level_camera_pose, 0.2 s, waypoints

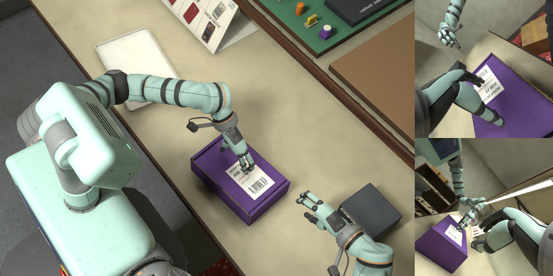R 232 1148 508, -44 69 57, -43 -72 55, 30, tips 13 18 105, 18 61 106, 4 60 105. L 73 1220 681, -1 100 0, -70 -1 71, 80, tips 13 7 104, 17 -85 105, 4 -85 105. Base. Camera 1312, 0 85 52, 100 0 0
R558787377456569557457428555030t500500500i500500500m500500500 L518805420499600500430499571080t500500500i500500500m500500500 B500500500

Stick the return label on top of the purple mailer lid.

R558787377456569557457428555031 L518808420499600500430500571080
